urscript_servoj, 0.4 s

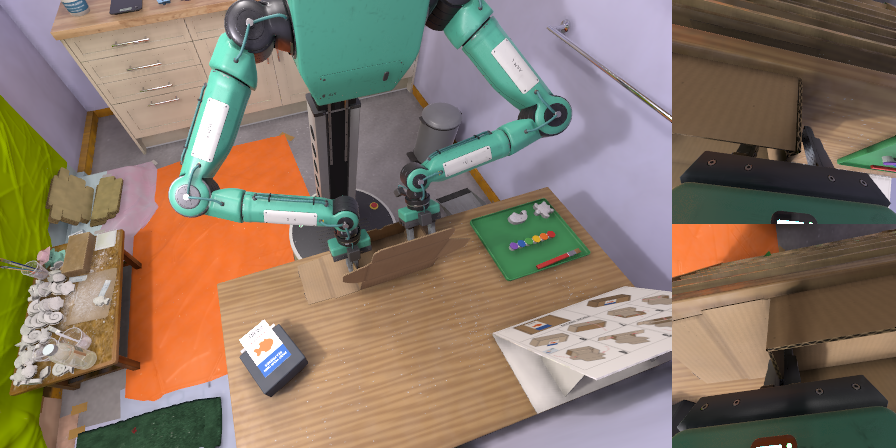R joints 42 38 -80 110 31 -77 73, 491 -119 17, 31 1 -95, -1 100 0, 3. L joints 57 31 -104 114 16 -80 100, 482 106 31, 55 1 -84, -2 100 0, 54. Torso joints 784. Base. Camera 874 -264 896, -52 14 -84, 30 95 -3
servoj([0.7403, 0.6623, -1.3963, 1.9236, 0.5467, -1.3446, 1.2824]) # right
rq_move(249) # right
servoj([0.9883, 0.5491, -1.8121, 1.9950, 0.2800, -1.4043, 1.7366]) # left
rq_move(130) # left
set_torso([0.784])
set_base([0.000, 0.000, 0.0000])

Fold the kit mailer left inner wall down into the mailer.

servoj([0.7307, 0.6621, -1.4025, 1.8994, 0.5515, -1.3221, 1.2720]) # right
rq_move(255) # right
servoj([0.9900, 0.5462, -1.8104, 1.9890, 0.2871, -1.4031, 1.7311]) # left
rq_move(215) # left
set_torso([0.783])
set_base([0.000, 0.000, -0.0002])
